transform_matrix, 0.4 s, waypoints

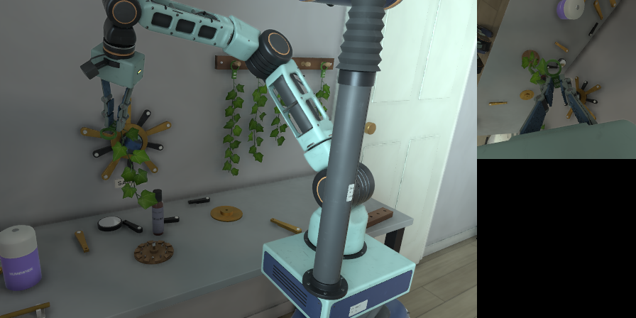R 382 428 428, 43 0 -90, 57 77 27, 16. Base. Camera -498 604 635, 81 -49 -32, -50 -86 5
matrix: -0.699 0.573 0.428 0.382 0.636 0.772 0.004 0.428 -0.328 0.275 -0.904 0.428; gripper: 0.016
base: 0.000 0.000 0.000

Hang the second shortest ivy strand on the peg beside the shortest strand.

matrix: -0.421 0.709 0.565 0.407 0.859 0.512 -0.002 0.319 -0.291 0.485 -0.825 0.468; gripper: 0.013
